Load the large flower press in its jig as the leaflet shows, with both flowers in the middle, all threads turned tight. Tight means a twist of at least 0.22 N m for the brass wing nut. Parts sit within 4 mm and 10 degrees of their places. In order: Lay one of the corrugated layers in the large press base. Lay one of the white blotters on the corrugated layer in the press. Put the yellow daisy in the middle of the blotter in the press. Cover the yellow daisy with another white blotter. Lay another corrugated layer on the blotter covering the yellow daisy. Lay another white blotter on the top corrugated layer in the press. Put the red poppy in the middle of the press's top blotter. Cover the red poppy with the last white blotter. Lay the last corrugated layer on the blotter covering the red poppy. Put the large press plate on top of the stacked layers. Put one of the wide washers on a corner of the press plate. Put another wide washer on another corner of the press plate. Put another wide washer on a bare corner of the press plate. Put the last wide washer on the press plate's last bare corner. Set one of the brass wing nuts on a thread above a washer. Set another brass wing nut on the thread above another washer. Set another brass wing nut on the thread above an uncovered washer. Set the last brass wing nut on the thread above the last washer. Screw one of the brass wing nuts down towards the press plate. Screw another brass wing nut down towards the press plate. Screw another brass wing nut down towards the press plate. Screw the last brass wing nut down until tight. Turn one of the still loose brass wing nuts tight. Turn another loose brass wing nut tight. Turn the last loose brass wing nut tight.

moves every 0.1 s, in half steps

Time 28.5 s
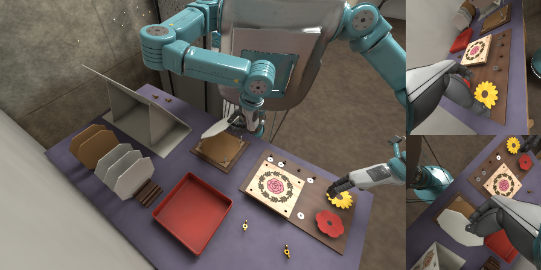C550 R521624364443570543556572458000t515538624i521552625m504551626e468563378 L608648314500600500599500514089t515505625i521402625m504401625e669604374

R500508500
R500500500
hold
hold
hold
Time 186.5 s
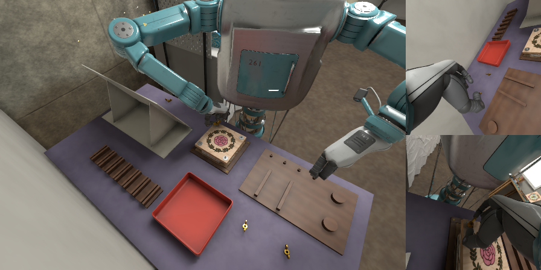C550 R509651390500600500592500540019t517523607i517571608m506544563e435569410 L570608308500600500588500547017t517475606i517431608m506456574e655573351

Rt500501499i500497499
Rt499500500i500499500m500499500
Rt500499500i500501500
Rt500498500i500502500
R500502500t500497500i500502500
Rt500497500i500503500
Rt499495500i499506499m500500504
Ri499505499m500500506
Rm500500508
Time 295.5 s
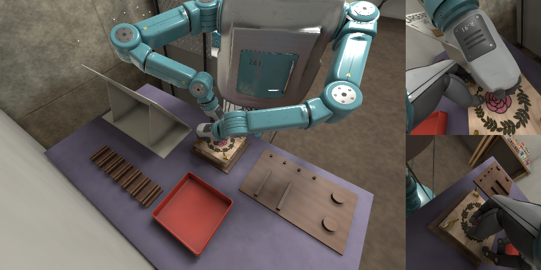C550 R509650379481597513580523445005t515532624i516561624m506544575e435574410 L501649366508598519592500461023t515479625i515425626m506456574e588592352

Ri495534501 L503500472i500503499
L494502470i500504499
Ri495533501 L493502479i500504499
Li499503499
Ri496532502
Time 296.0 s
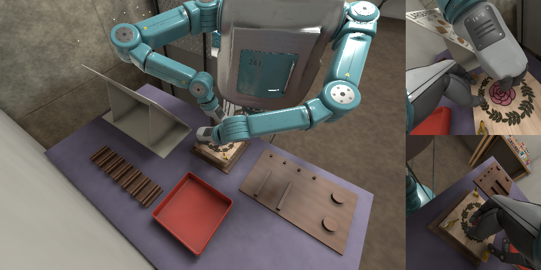C550 R509650379481597513580523445005t515532624i516561624m506544575e435574410 L501649362508598519592500461020t515479625i516430625m506456574e587592353

hold
Ri496531502
Li499498501
L499500496
L497498499
L496494501i499498501
L496480501i499497500
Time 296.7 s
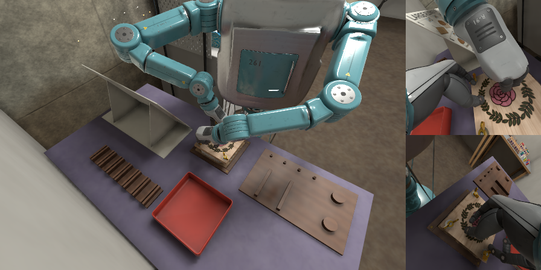C550 R509650379481597513580523445005t515532624i516560625m506544575e435574410 L501648362508598519592500461021t515478625i515428626m506456574e587592352

L492470502e496478493
L470480510e469480508
L446496522i500501500
L458520518
L485538507
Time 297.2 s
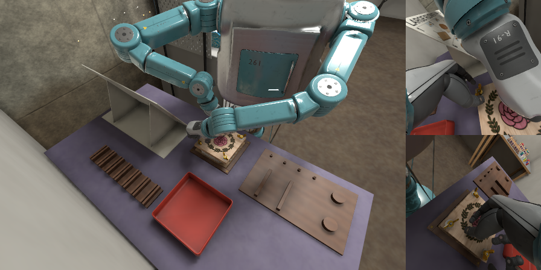C550 R509650379481597513580523445005t515532624i516561625m506544575e435574410 L493646366508598519592500461021t515478625i515427625m506456574e579589356

L510530499
L520512502
Ri496532501 L523502505
L523502505
L526502502
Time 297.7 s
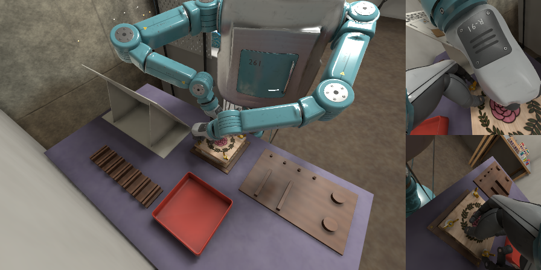C550 R509650379481597513580523445005t515532624i516561625m506544575e435574410 L497649367508598519592500461023t515478625i514424626m506456574e584592354

L526500496
L523500486i502505499
Ri496531502 L517500475i502507499
Ri496530502 L505500471
L494502470i500507499
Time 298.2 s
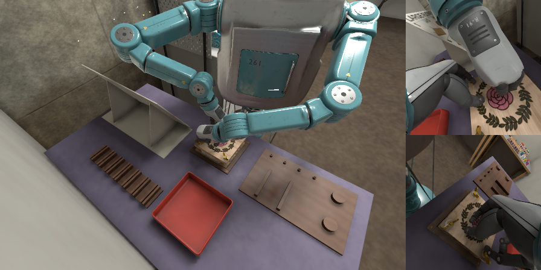C550 R509650379481597513580523445005t515532624i516561625m506544575e435574410 L501649364508598519592500460022t515479625i517426626m506456574e588592352

L493502479i499507499
Ri496529502 L496500482500498500500i499506499
hold
Ri496528502 Li498504499
Li497504499
hold
Ri496527503 L498502482i497504499
L494502475i497504499
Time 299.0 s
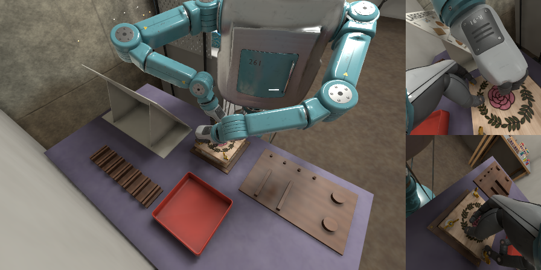C550 R509650379481597513580523444005t515532624i516561625m506544575e435574410 L500649364509598520591500459021t515479625i517428625m506456574e586592353

Ri496527502 L490502470i496504499
hold
hold
L494500470i495501500
R498522501i496528502
Li495500499
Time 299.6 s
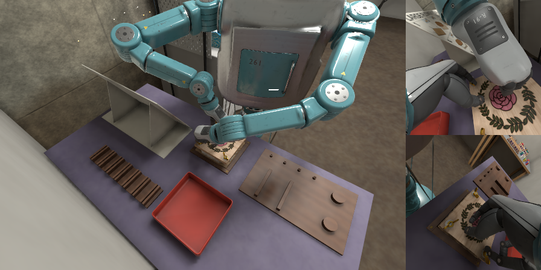C550 R509650379481597512580523444005t515532624i516560625m506544575e435574410 L499649364509598520591500458020t515478625i517430626m506456574e584593354

L493502466i494500499
L493502465
Ri496529501 Li494499499
Li493498499
hold
Li492498499
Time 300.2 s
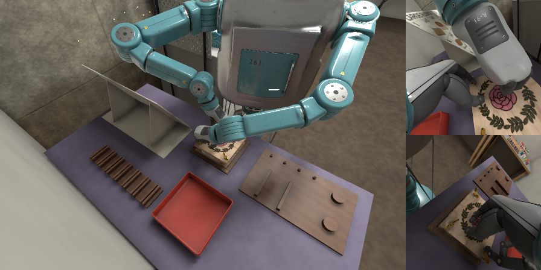C550 R509650379481597512580523444005t515532624i516561625m506544575e435574410 L499649364510597520590500457020t515478625i517430625m506456574e584593355

L493500466i492497499
L500502481i491497499e513490487
L505498496
Ri496528502 L509480503i493497499
Ri496528503 L514462504497496499500i494498499
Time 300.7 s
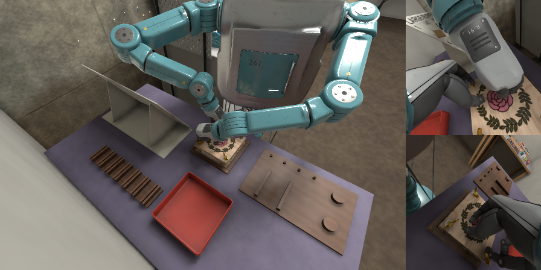C550 R509650378481597513580523445005t515532624i516560624m506544575e435574410 L501647365508598519592500460022t515478625i514426625m506456574e588591352

Ri496528503 L539458483492500494500
Ri496528503 L569466459485502492500i499501500
L588474446482504491500i501502500
L593482450482510491500e573462472
L589490477486520496500i501502500
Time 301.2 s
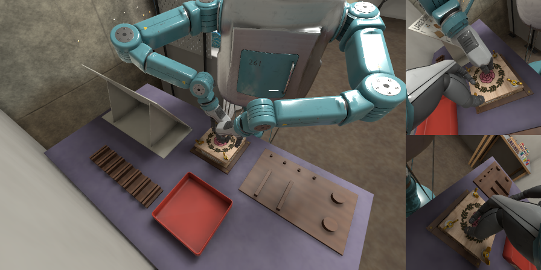C550 R510650378481597513580523445004t515532624i516559625m506544575e435574410 L521639355515599504589488456022t515478625i515426625m506456574e603582344

Ri496530502 L585498504490530503500
L570506528496534508500
Ri496530501 L554512541502536512500
Ri496531501 L540516550504536513500
L534516552504534513500
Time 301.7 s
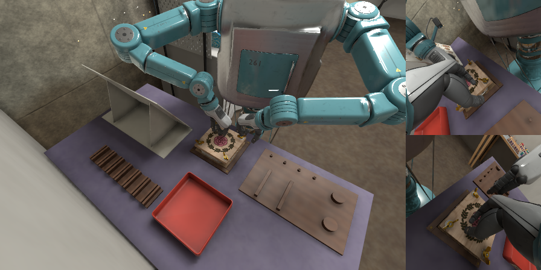C550 R510650378481597513580523445005t515532624i516560625m506544575e435574410 L537641364505600498571495430021t515478625i515427625m506456574e619585343

Ri496531501 L526512542506528511500e523514505
L518510530504520507500
Ri496532501 L509506516503510503500
hold
hold
hold
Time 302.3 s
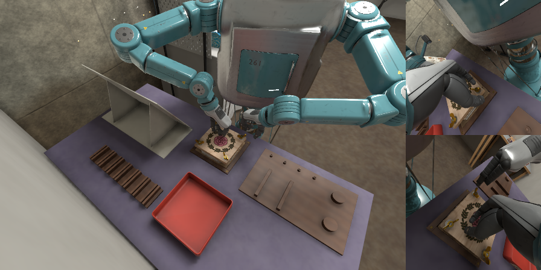C550 R509650378481597513580523445005t515532624i516561625m506544575e435574410 L540642370500600500562500422021t515478625i515427625m506456574e623587344

hold
Ri496532502
hold
L499502498
L494514502
L490528508500502500500
L491534505
Ri496533501 L496530501
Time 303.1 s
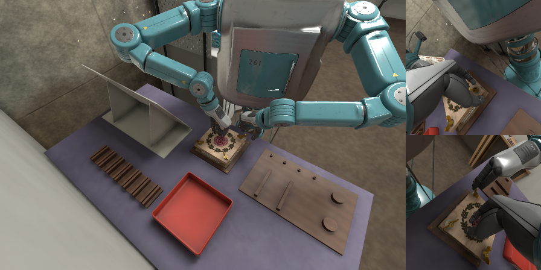C550 R509650379481597513580523445005t515532624i515561625m506544575e435574410 L539647372500600500562500421021t515478625i515427625m506456574e621590345

L504520494
L511508488
L515502480
L512500479
L507500477
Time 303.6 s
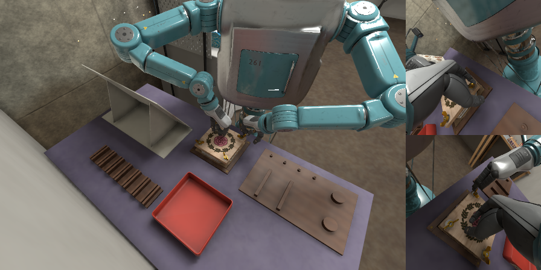C550 R509650379481597513580523445005t515532624i515561625m506544575e435574410 L541649369500600500562500421023t515478625i515425626m506456574e624591345

Ri496533501 L499500473
L490500476i501505500
Ri496534501 L483500480
L485500486i500505500
Li499504499
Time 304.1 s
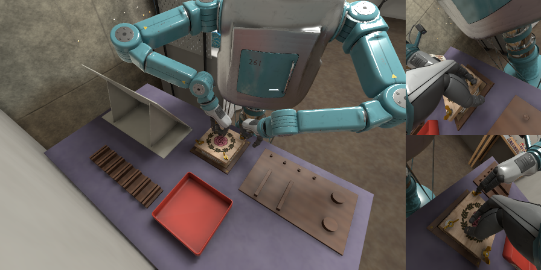C550 R509650379481597513580523445005t515532624i515561626m506544575e435574410 L540649365500600501561500421022t515478625i517427626m506456574e622591345

Ri496534500
Li498503499
hold
Li498500500
Ri496534501 Li498499500
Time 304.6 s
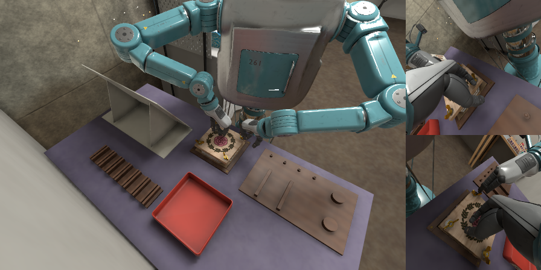C550 R509650379481597513580523445005t515532624i515561625m506544575e435574410 L539649365500600500561500421020t515478625i516431625m506456574e622591345

Li498498500
hold
Ri496535501 Li499497500
hold
hold
L497498499i499497501
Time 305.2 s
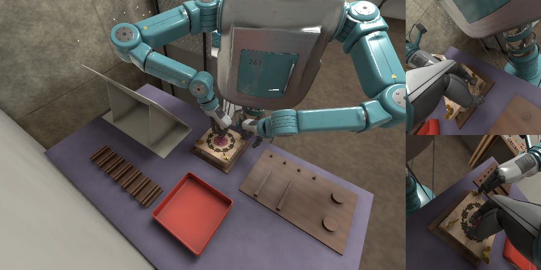C550 R509650379481597513580523445005t515532624i515561626m506544575e435574410 L540649365500600500561500421020t515478625i515430625m506456574e622591345

Ri496535500 L499494503i499496501
L499480503
L495470504
L476478523i499497500e479484494
L461496542i501500500
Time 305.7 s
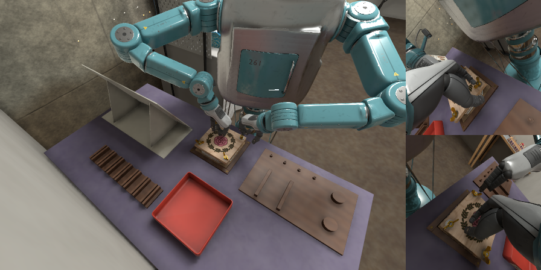C550 R509650379481597513580523445005t515532624i515561625m506544575e435574410 L537644367500600500562500421022t515478625i514426626m506456574e620588344

L471520533i501502500
L491538511
Ri496534500 L510530497
L519512494
L524502496
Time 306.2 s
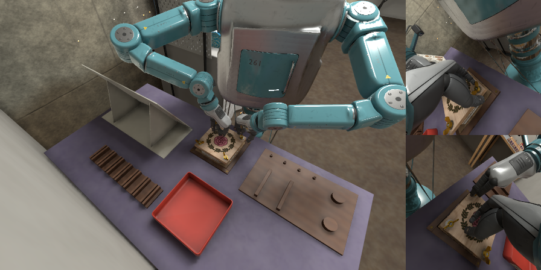C550 R509650379481597513580523445005t515532624i515561625m506544575e435574410 L536649371500600500562500421021t515478625i515427626m506456574e618591345

L524500496
L524500490i500502499
L522500484
L515500476i501504499
L505500471i501505499
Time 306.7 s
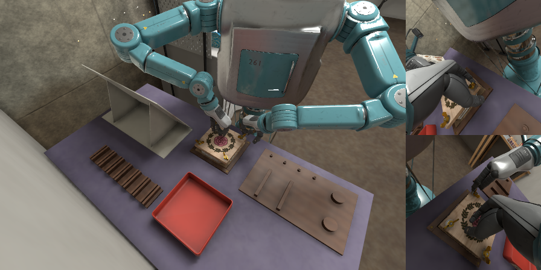C550 R509650379481597513580523445006t515532624i515562625m506544575e435574410 L541649369500600500562500421023t515478625i515424626m506456574e623591345

L493500471i501507499
Ri496533501 L482500477
Ri496532501 L484500482i499507499
Li499506500
Li497506500
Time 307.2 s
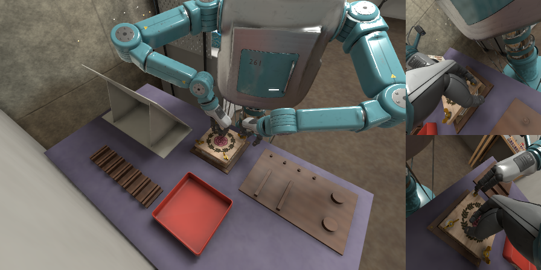C550 R509650379481597513580523444006t515532624i515562625m506544575e435574410 L540649367501600501561500420022t515479625i518427625m506456574e621591346

Ri496531502
Li496506499
Ri496530502 Li496506498
Ri496531501 L490502482i496506498
L484502478
L481502475
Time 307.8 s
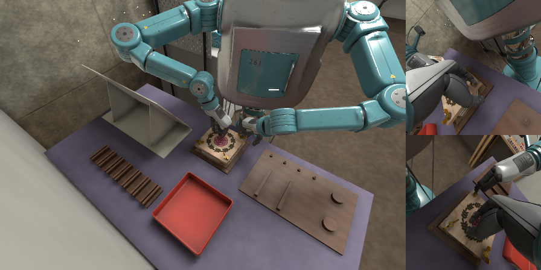C550 R509650379481597513580523444005t515532624i515561626m506544575e435574410 L540649367501600502560501420021t515479625i517428625m506456574e621591345

L481502473i496505499
Ri496531500
Li495505499
hold
R496518501t500497500i496535500 L484502476t500503500i494502499
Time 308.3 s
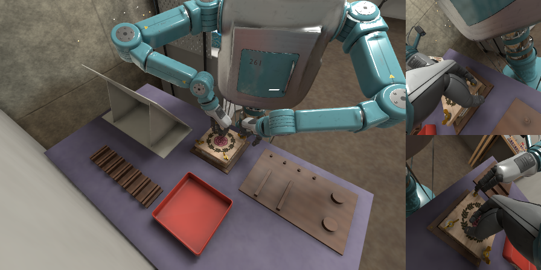C550 R509650379481597513580523444005t515532624i515561625m506544575e435574410 L540649367502600502559501419021t515479625i518428625m506456574e620591346

R496500501t500491500i497541498 L494502489t500509500i492495499e510490497
R498476501t500486500i498545496 L503498503t500514500i490487499
R499444496t500483500i501540493 L507482508t500517500i490479498
R497416499t500485500i502506499 L506458513t500515500i491474498
R482406504501496497500t500491500i502483504e485440530 L515432508i495481498
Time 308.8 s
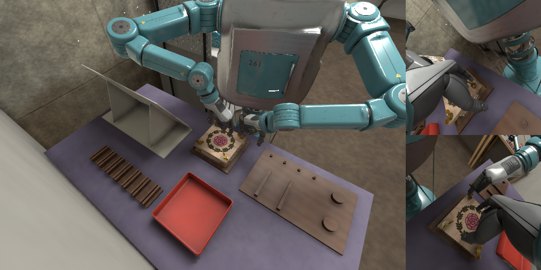C550 R509639378480597514580524445047t515514624i514608621m506544575e434568412 L541645369500600500561500421050t515497625i511407625m506456574e624588344

R465410503504490494500i501477505e477448552 L527420498i502496500
R441422500507484489500i500484502 L553428487i504504501
R423434502508478485500i500493500 L578442481
R413440505508480485500i500497500 L589450477e590466517
R411444510505486490500 L591452476
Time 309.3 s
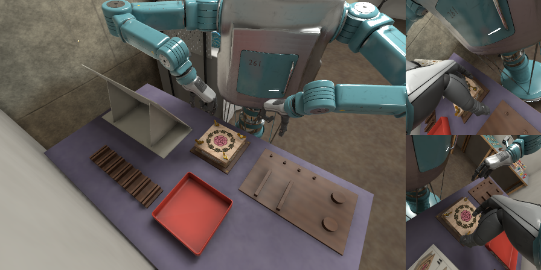C550 R493618380489598516589517458039t515510624i515585625m506544575e427561432 L557627365500600500562500422056t515501625i515405625m506456574e641578346

R409450519503496497500 L591452476
R408456528499504504500 L591454476
R412464533496514514500 L589454477
R418470538495522518500 L584456479
R433478533495522516500 L568464484
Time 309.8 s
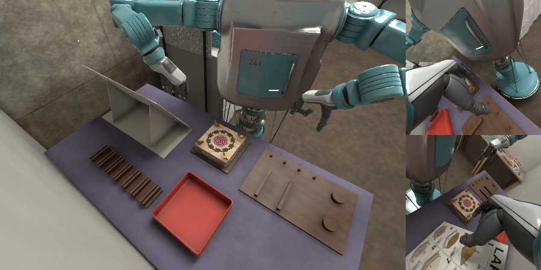C550 R470606387485598514585520452039t515510624i515584625m506544575e426563453 L581614359500600500562500422056t515501625i515405625m506456574e662572355

R451486524496516512500 L549476488e535482524
R475496513499510509500 L525488492
hold
R499500498
hold
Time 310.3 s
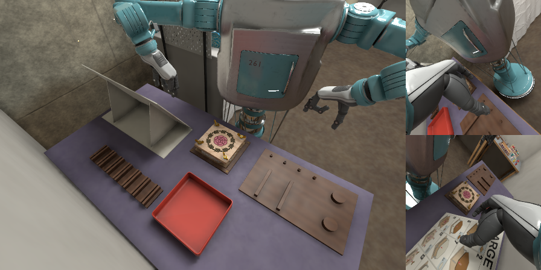C550 R463605390480597514579525444039t515510624i515584625m506544575e427565459 L588611358500600500562500421056t515501625i515405625m506456574e666569358

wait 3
L500500500
R501500502
L501500502
hold
L500500500
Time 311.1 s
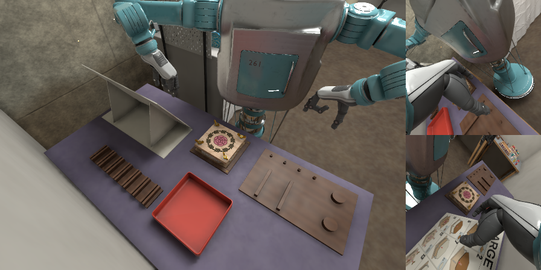C550 R463604391480597514579525444039t515510624i515584625m506544575e427565460 L588611358500600500562500421056t515501625i515405625m506456574e666569359

hold
hold
hold
hold
hold
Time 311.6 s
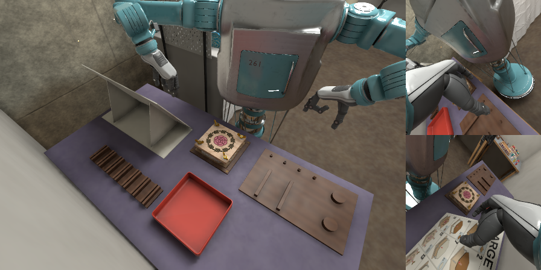C550 R463604391480597514579525444039t515510624i515584625m506544575e427565460 L588611358500600500562500421056t515501625i515405625m506456574e666569358

hold
hold
hold
hold
hold
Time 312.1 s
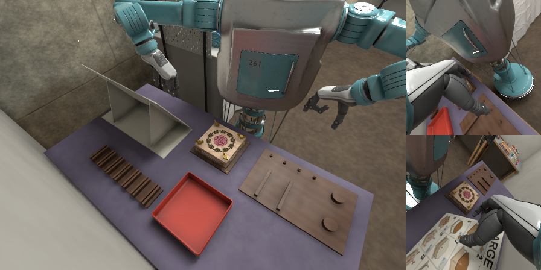C550 R463604391480597514579525444039t515510624i515584625m506544575e427565460 L588611358500600500562500421056t515501625i515405625m506456574e666569358

done
